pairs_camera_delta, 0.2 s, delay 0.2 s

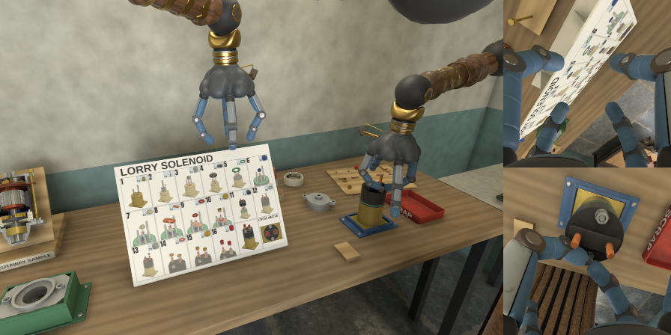R 379 64 836, -8 89 44, 98 14 -12, 7, tips 0 -13 162, 133 0 167, 1 13 162, -133 0 168. L -56 -82 751, 3 90 43, 99 -9 13, 83, tips 0 51 179, 52 0 179, 0 -51 178, -52 0 179. Base. Camera 569, -3 -90 -43

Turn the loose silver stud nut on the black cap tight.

R: position x=+0 y=+2 z=+0 rotation rx=+0.2 ry=-14.0 rz=-10.5 grip=+5 thumb thumb_x=+0 thumb_y=-3 thumb_z=+0 index index_x=+5 index_y=+0 index_z=-4 middle middle_x=+0 middle_y=+3 middle_z=+0 ring ring_x=-7 ring_y=+0 ring_z=-5 | L: position x=-1 y=+1 z=+0 grip=+1 index index_x=-1 index_y=+0 index_z=+0 middle middle_x=+0 middle_y=+0 middle_z=+0 ring ring_x=+0 ring_y=+0 ring_z=+0 | base forward=+0 left=+0 turn_left=+0.0
